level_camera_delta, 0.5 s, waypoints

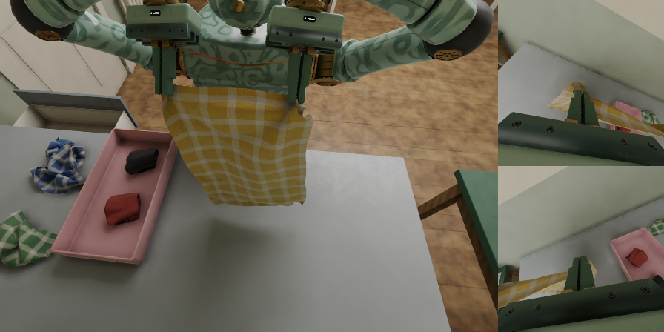R -148 275 321, -8 67 -74, -97 13 22, 2. L 75 274 298, -9 67 -74, -99 -14 -1, 3. Base. Camera 764, -1 86 51, 100 1 0

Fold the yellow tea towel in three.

R498499499500500501501 L501500498500500499497 B441500500
